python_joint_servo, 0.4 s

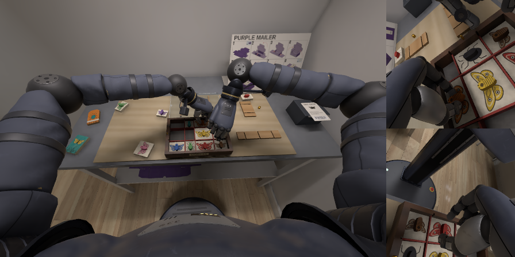R joints 88 43 -89 107 126 -87 -101, 386 -121 111, 5 14 -99, -94 33 0, 14, tips 15 26 124, 15 68 125, 7 43 74, -10 40 66, -21 39 60. L joints 90 18 -103 88 105 -42 -25, 500 -76 49, 1 1 -100, -4 100 1, 2, tips 16 -34 124, 16 -56 126, 6 -45 63, -10 -43 56, -22 -41 51. Torso joints 620. Base. Camera 123 -5 522, 58 -4 -81, -6 -100 0
right.servo_j([1.528, 0.756, -1.561, 1.866, 2.194, -1.522, -1.767])
right.gripper.move(0.014)
right.move_thumb(0.015, 0.026, 0.124)
right.move_index(0.015, 0.068, 0.125)
right.move_middle(0.007, 0.043, 0.074)
right.move_ring(-0.010, 0.040, 0.066)
right.move_little(-0.021, 0.039, 0.060)
left.servo_j([1.569, 0.306, -1.800, 1.540, 1.832, -0.740, -0.437])
left.gripper.move(0.002)
left.move_thumb(0.016, -0.034, 0.124)
left.move_index(0.016, -0.056, 0.126)
left.move_middle(0.006, -0.045, 0.063)
left.move_ring(-0.010, -0.043, 0.056)
left.move_little(-0.022, -0.041, 0.051)
torso.move(0.620)
base.move(0.000, 0.000, 0.000)

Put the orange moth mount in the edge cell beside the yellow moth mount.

right.servo_j([1.528, 0.756, -1.561, 1.865, 2.194, -1.522, -1.767])
right.move_index(0.016, 0.067, 0.125)
right.move_middle(0.006, 0.043, 0.074)
right.move_little(-0.021, 0.039, 0.059)
left.servo_j([1.559, 0.305, -1.802, 1.535, 1.825, -0.734, -0.440])
left.gripper.move(0.003)
left.move_thumb(0.016, -0.032, 0.124)
left.move_index(0.016, -0.056, 0.125)
left.move_little(-0.021, -0.041, 0.051)
